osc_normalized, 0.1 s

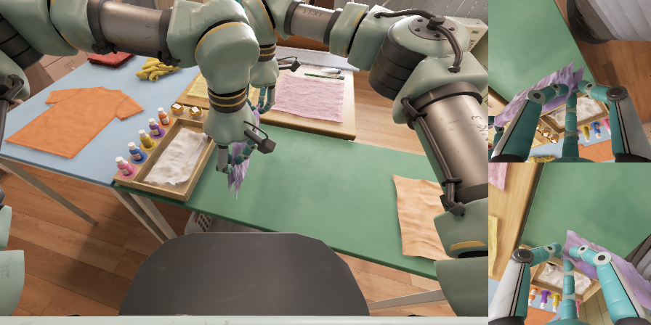R 599 -42 175, 0 0 -100, -96 30 0, 12, tips 0 -24 147, 8 3 146, -9 3 146. L 387 25 200, 0 -1 -100, -96 30 0, 11, tips 0 24 146, 9 -5 147, -7 -1 145. Base. Head 0 52. Camera 102 0 554, 62 0 -79, 0 -100 0

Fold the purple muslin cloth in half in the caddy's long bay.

[0.000, 0.000, 0.000, 0.000, 0.000, 0.000, 1.00, 0.000, 0.000, 0.000, 0.000, 0.000, 0.000, 0.000, 0.000, 0.000, 0.000, 0.000, 0.000, 0.000, 0.000, 0.000, 1.00, 0.000, 0.000, 0.000, 0.000, 0.000, 0.000, 0.000, 0.000, 0.000, 0.055, 0.188, 0.002, 0.000, 0.000]
